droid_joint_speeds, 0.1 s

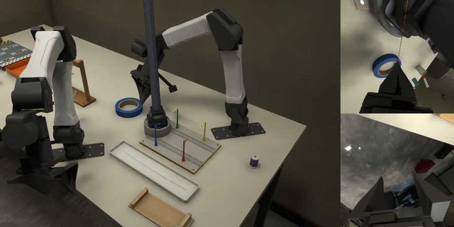R joints -8 -23 127 45 83 17, 318 -303 915, 51 6 -86, 33 91 25, 75. L joints 127 12 106 41 113 -28, -91 -41 879, 11 -50 -86, 46 -74 49, 0. Camera 853 -125 1521, -79 16 -60, 20 98 0

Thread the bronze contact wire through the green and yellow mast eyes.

[0.00, 0.00, 0.00, 0.00, 0.00, 0.00, 0.00, -0.02, -0.09, 0.11, 0.00, 0.00, 0.00, 1.00]
